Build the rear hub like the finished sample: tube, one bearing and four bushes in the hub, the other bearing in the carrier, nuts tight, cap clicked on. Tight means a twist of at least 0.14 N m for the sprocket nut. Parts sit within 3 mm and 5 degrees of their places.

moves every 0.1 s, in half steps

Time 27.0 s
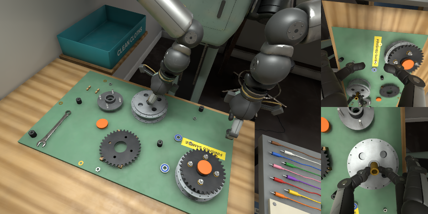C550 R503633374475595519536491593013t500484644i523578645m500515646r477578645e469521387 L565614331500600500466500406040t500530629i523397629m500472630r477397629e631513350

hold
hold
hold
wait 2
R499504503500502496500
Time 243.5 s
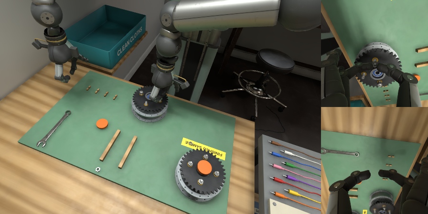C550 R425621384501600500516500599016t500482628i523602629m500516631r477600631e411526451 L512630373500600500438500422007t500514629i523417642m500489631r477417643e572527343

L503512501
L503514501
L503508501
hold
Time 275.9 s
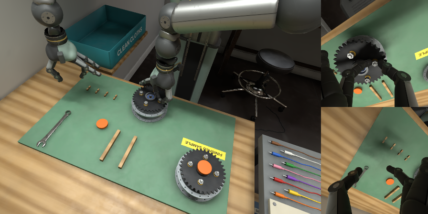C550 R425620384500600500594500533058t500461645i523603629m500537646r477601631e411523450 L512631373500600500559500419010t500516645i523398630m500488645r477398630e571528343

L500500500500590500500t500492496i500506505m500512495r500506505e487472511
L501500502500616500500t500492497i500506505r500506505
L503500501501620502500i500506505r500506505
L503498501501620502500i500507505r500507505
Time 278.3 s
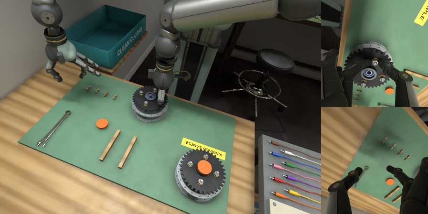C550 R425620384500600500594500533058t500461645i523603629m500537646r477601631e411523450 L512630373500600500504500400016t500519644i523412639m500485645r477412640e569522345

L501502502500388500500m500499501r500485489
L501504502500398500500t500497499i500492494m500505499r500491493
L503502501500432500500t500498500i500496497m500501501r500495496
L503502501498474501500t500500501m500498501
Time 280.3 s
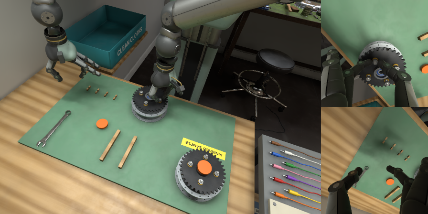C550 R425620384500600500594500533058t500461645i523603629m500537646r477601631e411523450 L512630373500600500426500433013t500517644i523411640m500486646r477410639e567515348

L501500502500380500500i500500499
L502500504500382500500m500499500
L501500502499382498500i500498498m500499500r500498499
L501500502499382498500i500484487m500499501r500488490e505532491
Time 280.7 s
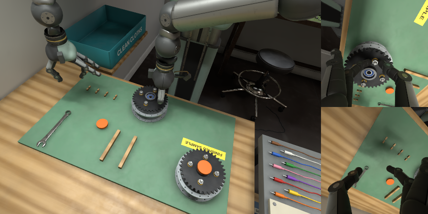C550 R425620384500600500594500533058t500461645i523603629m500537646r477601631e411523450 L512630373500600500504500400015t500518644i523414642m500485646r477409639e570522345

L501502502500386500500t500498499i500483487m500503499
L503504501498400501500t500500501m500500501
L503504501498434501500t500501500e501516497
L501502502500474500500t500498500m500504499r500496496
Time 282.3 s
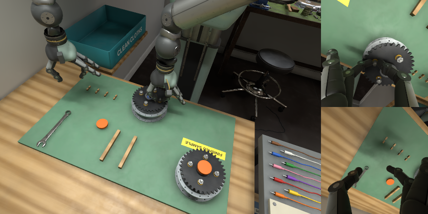C550 R425620384500600500594500533058t500461645i523603629m500537646r477601631e411523450 L512631373500600499400500493010t500515644i523411640m500488646r477414642e565511350

L502494504500460500500r500498499e505504496
L503494505501408502500t500501500
L504496503500386500500t500502500m500499500r500501500
L503498501500382500500i500499500r500499500e512534483
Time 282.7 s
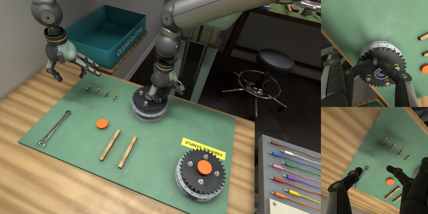C550 R425620384500600500594500533058t500461645i523603629m500537646r477601631e411523451 L512630373500600500425500434013t500517644i523412641m500487646r477414642e567515348

L501500502500380500500
L501500502500380500500i500497498m500498500r500496498e505532491
L501500502499382498500i500495496m500497500r500491494
L501500502497384499500t500500501i500485488m500498501r500486489
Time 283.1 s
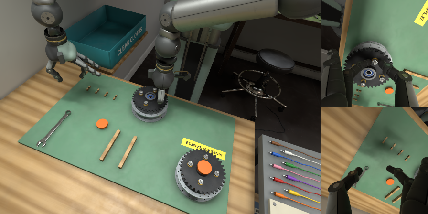C550 R425620384500600500594500533058t500461645i523603629m500537646r477601631e411523451 L512630373500600500504500400016t500518644i523411640m500484646r477407637e569522345

L503502501498390501500t500499500m500502500r500489491
L503504501500398500500t500496499i500491493m500508498r500496496e505528493
L503504501500432500500t500499500i500494494m500501500r500496496
Lm500501500
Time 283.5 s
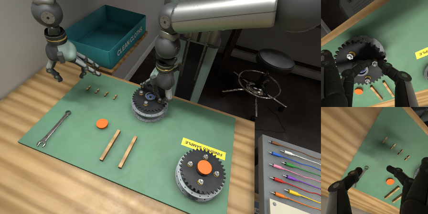C550 R425620384500600500594500533058t500461645i523603629m500537646r477601631e411523450 L512631373500600500561500421011t500516644i523401632m500487645r477402633e571527344

L500500500500536500500t500497499i500498498m500504498r500497497
L500500500500590500500t500493498i500501501m500510496r500501500
L503500501500614500500t500492497i500504503m500512495r500504503
L503500501501618502500i500506504r500504503e488464512
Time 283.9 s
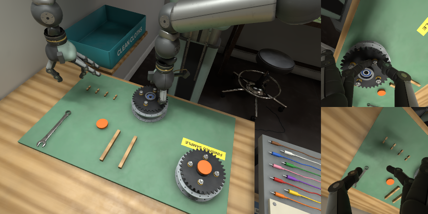C550 R425620384500600500594500533058t500461645i523603629m500537646r477601631e411523450 L512631373500600500501500400009t500515644i523405635m500489645r477407638e569524345

L503500501501618502500i500506504m500511496r500503502
L503500501500620500500i500507504r500502501
L503498501500620500500i500507504
L503498501503616501500i500507504
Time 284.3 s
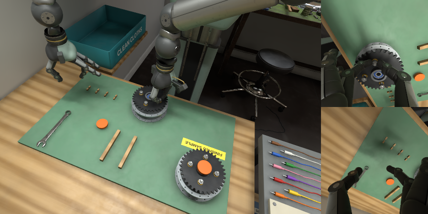C550 R425620384500600500594500533058t500461645i523603629m500537646r477601631e411523450 L512631373500600500423500436009t500515644i523413640m500488645r477415642e567517348

L503500501501616502500i500507504r500497498e488468517
L503498501500604500500t500495499i500504502m500509497
L503496501500568500500t500498500i500499499m500503499r500498499
L503494501500522500500t500500499i500496498m500499500r500499500
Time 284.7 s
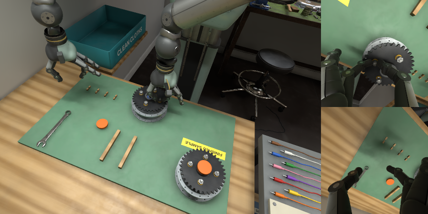C550 R425620384500600500594500533058t500461645i523603629m500537646r477601631e411523450 L512631373500600500400500492010t500515644i523417642m500488646r477415642e565511351

L504494503500462500500t500501500i500496498
L502494504500410500500m500499500
L504496503500386500500t500501500r500501501e512530483
L503498501500388500500t500502500i500497498m500498500r500499500
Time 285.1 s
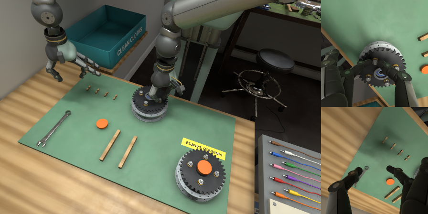C550 R425620384500600500594500533058t500461645i523603629m500537646r477601631e411523450 L512630373500600500425500434012t500517644i523414641m500487646r477414642e567514348

L501500502498430501500r500498499
Li500496498m500498500r500496497
Li500492495m500498500r500491494
L503498501500500500500t500501501i500490493m500498501r500494496
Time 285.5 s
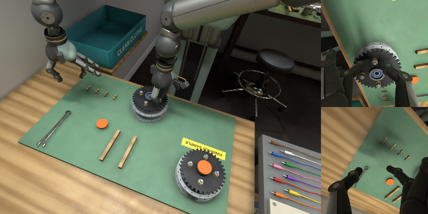C550 R425620384500600500594500533058t500461645i523603629m500537646r477601631e411523450 L512630373500600500440500420016t500518644i523407637m500485646r477410640e568517347

L503498501500492500500i500491493m500498501r500489491
L503498501500452500500t500501501i500493494m500498501r500493495
L501498502500408500500e506524490
L501500502500386500500r500496497
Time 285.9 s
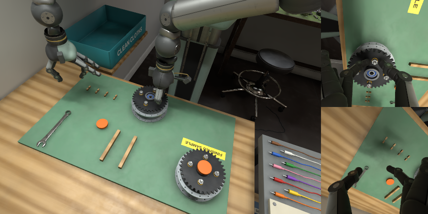C550 R425620384500600500594500533058t500461645i523603629m500537646r477601631e411523450 L512630373500600500483500401019t500519645i523399630m500483647r477403634e569520346

L502500504500382500500t500498500i500498499m500501500r500494494
L502502504500390500500t500497499i500499500m500505499r500495496e504530494
L503504501500402500500t500499500m500501500
L503504501500432500500t500499500
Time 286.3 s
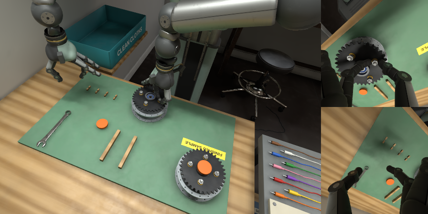C550 R425620384500600500594500533058t500461645i523603629m500537646r477601631e411523450 L512631373500600501557500418014t500517645i523398630m500486646r477400631e571526344

Lt500497499i500501501m500504499
L500502500498536501500t500493498i500505504m500509497r500501501
L500502500498590501500t500491497i500506505m500513495r500505504
L500500500500614500500i500506505r500508506e487468511
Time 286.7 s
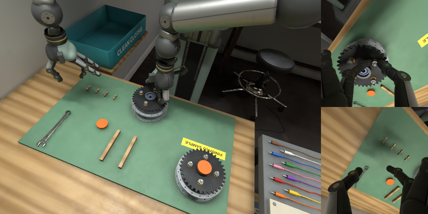C550 R425620384500600500594500533058t500461645i523603629m500537646r477601631e411523450 L512631373500600500525500403009t500515644i523403633m500488645r477403634e570526344

L503500501500622500500t500492497i500506505m500512495r500507506
L503500501501622502500i500507505r500507505
L501498502503622501500i500507505r500507504
L503498501502620499500i500506504r500506504e484466517
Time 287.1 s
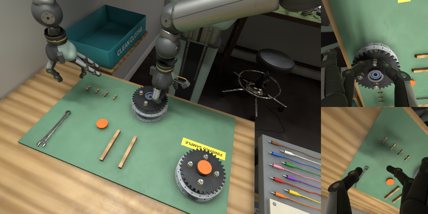C550 R425620384500600500594500533058t500461645i523603629m500537646r477601631e411523450 L512631373500600500439500420009t500514644i523410639m500488645r477412640e568519346

L503500501500618500500i500506503r500506503
L503498501501616502500r500506503
L503498501501602502500t500494498i500501501m500509496r500503501
L503496501500566500500t500498499i500498499m500503499r500498499e489478514
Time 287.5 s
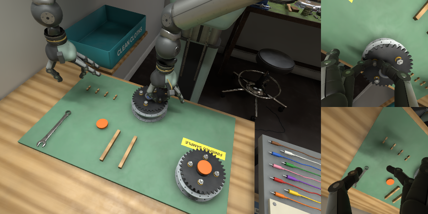C550 R425620384500600500594500533058t500461645i523603629m500537646r477601631e411523450 L512631373500600500401500487009t500515644i523414641m500488645r477417643e566512350

L503494501500524500500t500501500i500497499m500499500r500495498
L504494503500462500500
L502494504500410500500t500501500m500499500
L504496503500386500500t500501500m500499500e514530482
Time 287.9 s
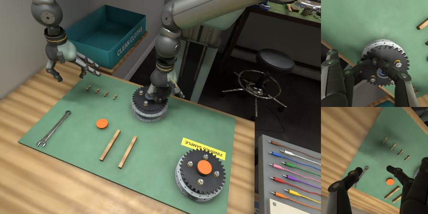C550 R425620384500600500594500533058t500461645i523603629m500537646r477601631e411523450 L512630373500600500413500451011t500516644i523411640m500487646r477412641e566513349

L503498501498380501500t500502500r500501500
L501500502498382501500t500501500m500499500
L501500502500384500500t500501500i500496497m500498500r500494496e505532491
L501500502500380500500t500502501i500495496m500497501r500489492
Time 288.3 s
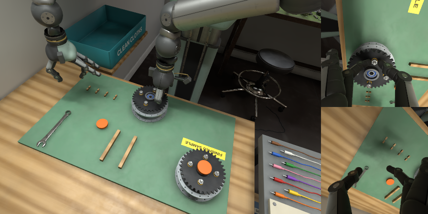C550 R425620384500600500594500533058t500461645i523603629m500537646r477601631e411523450 L512630373500600500482500402014t500517644i523410639m500485646r477410639e569520346

L502500504500382500500t500500501i500487489m500499501r500485489
L504502503500388500500t500498500i500489491m500504499r500490492
L503504501499400498500t500499500i500491493m500501500r500494495e500528496
L501504502499434498500
